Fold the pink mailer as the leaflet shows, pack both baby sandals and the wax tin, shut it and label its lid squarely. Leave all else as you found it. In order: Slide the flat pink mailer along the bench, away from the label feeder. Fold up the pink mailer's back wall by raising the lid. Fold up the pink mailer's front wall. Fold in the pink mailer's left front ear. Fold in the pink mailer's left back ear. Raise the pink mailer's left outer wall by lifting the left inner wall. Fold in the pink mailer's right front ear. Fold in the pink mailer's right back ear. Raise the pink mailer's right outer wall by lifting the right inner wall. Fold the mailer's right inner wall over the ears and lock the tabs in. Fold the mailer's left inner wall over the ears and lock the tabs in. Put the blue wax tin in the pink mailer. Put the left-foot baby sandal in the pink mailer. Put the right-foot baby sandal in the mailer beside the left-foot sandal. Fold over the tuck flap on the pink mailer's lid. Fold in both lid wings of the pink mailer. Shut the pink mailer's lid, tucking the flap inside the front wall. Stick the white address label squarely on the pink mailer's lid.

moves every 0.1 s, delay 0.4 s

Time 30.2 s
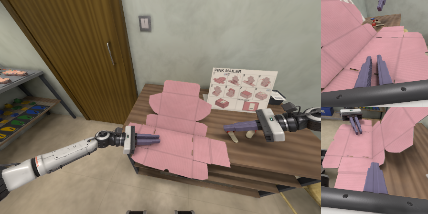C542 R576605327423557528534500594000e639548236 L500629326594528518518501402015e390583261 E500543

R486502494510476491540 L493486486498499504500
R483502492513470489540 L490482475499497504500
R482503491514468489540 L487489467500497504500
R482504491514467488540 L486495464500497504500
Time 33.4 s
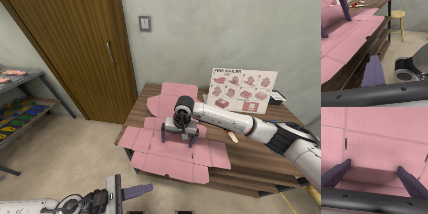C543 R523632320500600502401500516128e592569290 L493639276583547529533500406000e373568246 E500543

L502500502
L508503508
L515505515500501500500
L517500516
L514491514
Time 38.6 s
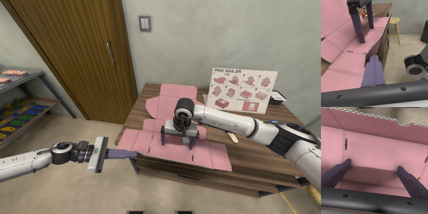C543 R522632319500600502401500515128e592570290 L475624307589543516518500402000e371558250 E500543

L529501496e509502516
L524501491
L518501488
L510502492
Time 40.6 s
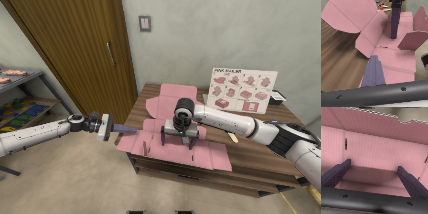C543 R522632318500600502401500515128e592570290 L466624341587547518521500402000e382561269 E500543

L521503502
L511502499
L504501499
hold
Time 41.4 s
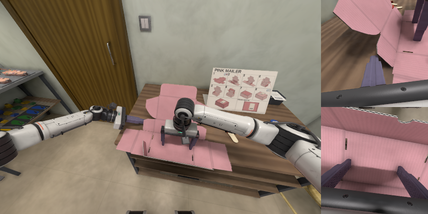C543 R522632318500600502401500515128e592570290 L479628355586547519521500402000e394566279 E500543

L504490471e480487484
L508491471e484487487
L511492473
L517494477
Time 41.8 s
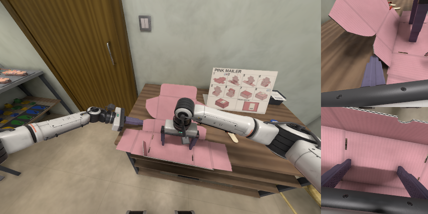C543 R522632318500600502401500515128e592570290 L478626348586547519522500402000e387563274 E500543

L523495482
L529498490
L531501498
L527504504
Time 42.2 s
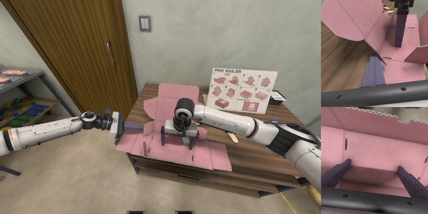C543 R522632318500600502401500515128e592570290 L482622336586547519522500402000e382559269 E500543

L521505508
L512504505
L504502502
hold
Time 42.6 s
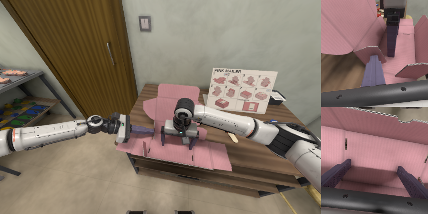C543 R522632318500600502401500515128e592570290 L495621332586547519521500402000e386559275 E500543

L498501500
L490501495
L479500489
L467499483
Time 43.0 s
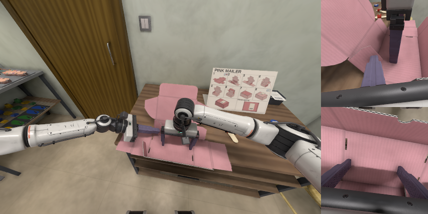C543 R522632318500600502401500515128e592570290 L499622334586547519521500402000e389560277 E500543

L458498480
L452495487e475490467
L449493495e480487472
L447495497500501501500
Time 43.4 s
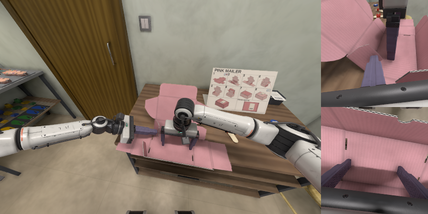C543 R522632318500600502401500515128e592570290 L492621330586547519521500402000e382559269 E500543

L447499494499503503500
L449505488499505504500
L451510483499506505500
L454512481499506505500
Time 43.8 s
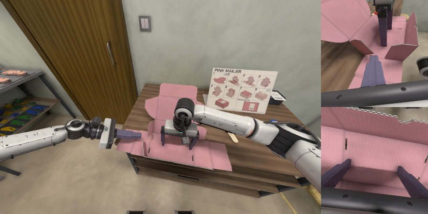C543 R522632318500600502401500515128e592570290 L470619325586547519522500402000e372553255 E500543

L459512483499506505500
L469510487499505504500
L480507491499503503500
L490504496499502502500
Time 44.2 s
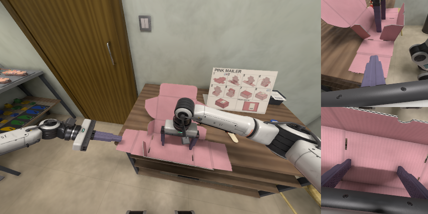C543 R522632318500600502401500515128e592569290 L448621318584553513514501401000e368550247 E500543

hold
hold
hold
L504514502
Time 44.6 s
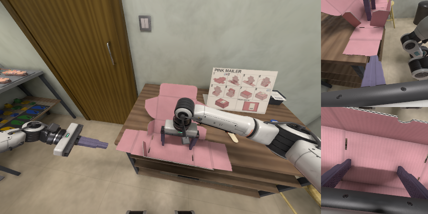C543 R522632318500600502401500515128e592570290 L435624312582557507508501400000e367549244 E500543

L508528503
L514535504e508514517
L520533505
L524511505
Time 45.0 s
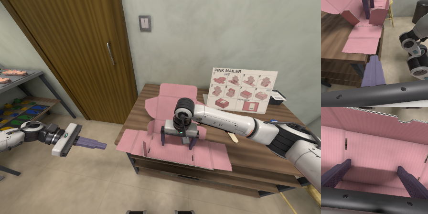C543 R522632318500600502401500515128e592570290 L435625313582557507508501400000e368550245 E500543

L525487503
L520469503
L515461503
L516460505
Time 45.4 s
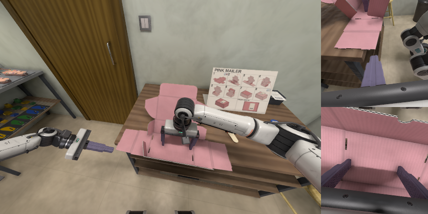C543 R522631318500600502401500515128e592569290 L443638314582557506507500400000e371555252 E500543

L519462505
L524464504
L527468503
L528474502e502492508
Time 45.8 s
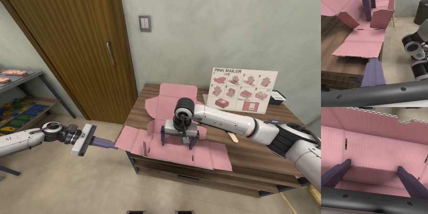C543 R522631318500600502401500515128e592569290 L451624315581558507508500400000e369550250 E500543

L529479500e503492510
L533482497
L537484495
L541489494
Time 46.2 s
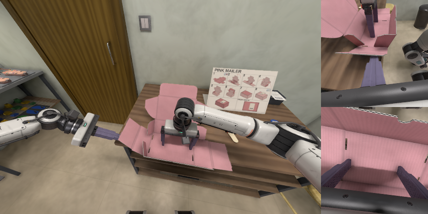C543 R522631318500600502401500515128e592569290 L461609317581558507508500400000e370546252 E500543

L541493494
L534497495
L525498496
L513499498
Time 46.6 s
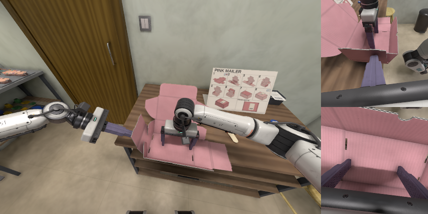C543 R522632318500600502401500515128e592570290 L477601315581558507508500400000e372545259 E500543

L503500500
L490500503
L477498505
L465496508500500501500
